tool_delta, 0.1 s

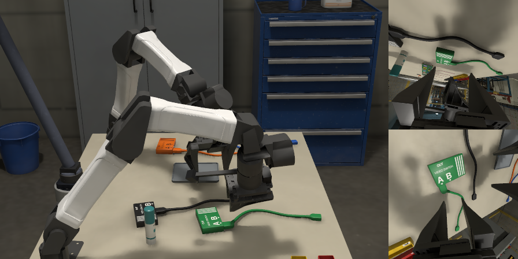R 76 675 1088, 5 88 47, -12 -47 88, 36. L 32 671 1209, 16 75 -64, 97 1 25, 75. Camera 756, -1 40 92, 100 2 0

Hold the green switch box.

R498491500504501494500 L496480528505502505500
